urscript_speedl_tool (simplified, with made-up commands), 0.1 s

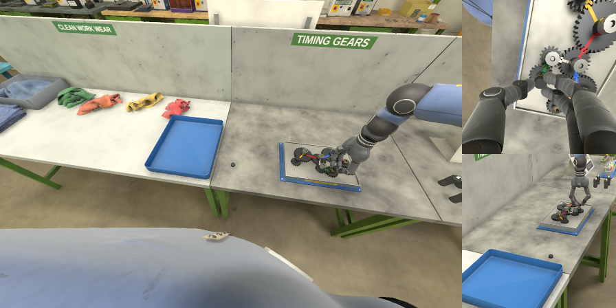R 500 625 376, 0 100 -1, -1 1 100, 13, tips 0 -19 176, 15 18 178, -15 15 178. Base. Camera 716, 0 81 59, 100 1 0

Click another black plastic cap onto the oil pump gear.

speedl(in_tool([0.000, 0.008, 0.032, -0.04, 0.05, 0.00]), a=5)
rq_move(255)
set_thumb([0.000, 0.000, 0.000])
set_index([0.000, 0.000, 0.000])
set_middle([0.000, 0.000, 0.000])
set_base([0.000, 0.000, 0.00])
